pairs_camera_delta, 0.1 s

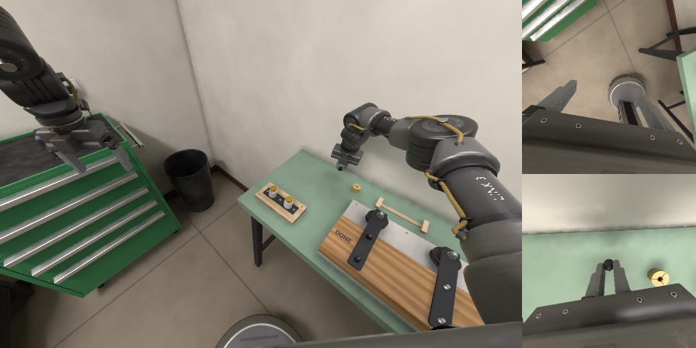R 374 -32 812, 14 53 83, 84 38 -38, 16. L -416 -19 461, 0 71 70, 100 -5 5, 110. Base. Camera 1454, 0 -71 -70

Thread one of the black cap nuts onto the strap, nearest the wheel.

R: position x=-3 y=-17 z=-46 rotation rx=-0.3 ry=-0.1 rz=+0.2 grip=-7 | L: position x=+0 y=+0 z=-1 rotation rx=+0.1 ry=+0.0 rz=+0.0 | base forward=+0 left=+0 turn_left=+0.0
